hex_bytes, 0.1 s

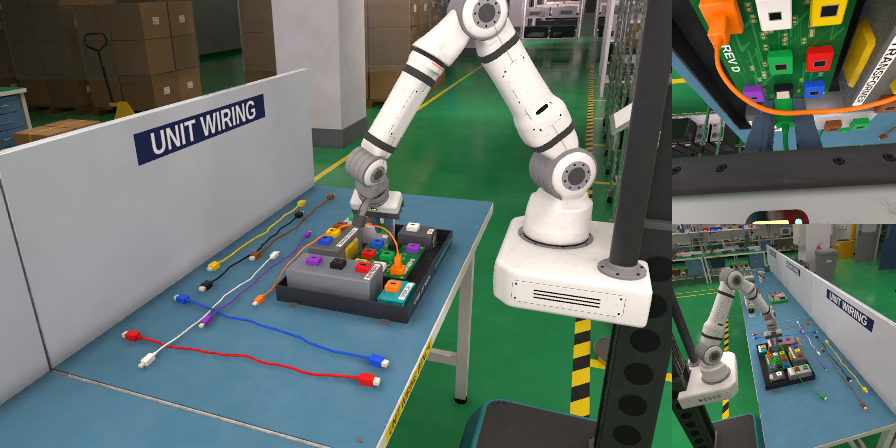R 96 515 1266, 20 84 51, -93 -1 38, 18. Base. Camera 636, -1 37 93, 100 4 0

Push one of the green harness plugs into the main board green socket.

8217FB884800800800FFF800800800
